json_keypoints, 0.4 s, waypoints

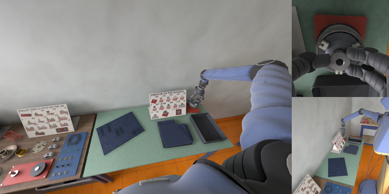R 728 -811 912, -1 -1 -100, -26 -97 1, 23, tips 0 -26 159, 15 19 160, -15 19 160. Base. Camera 136 -35 1735, 69 -21 -69, -29 -96 -1
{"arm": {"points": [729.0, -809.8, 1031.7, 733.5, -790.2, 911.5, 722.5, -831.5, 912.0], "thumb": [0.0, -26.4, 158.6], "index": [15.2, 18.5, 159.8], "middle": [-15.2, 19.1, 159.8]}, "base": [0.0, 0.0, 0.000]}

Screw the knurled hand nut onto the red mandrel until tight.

{"arm": {"points": [729.6, -809.2, 1026.1, 732.4, -796.8, 906.0, 725.1, -824.1, 906.3], "thumb": [0.0, -18.5, 154.6], "index": [15.2, 11.2, 156.8], "middle": [-15.2, 11.7, 156.7]}}
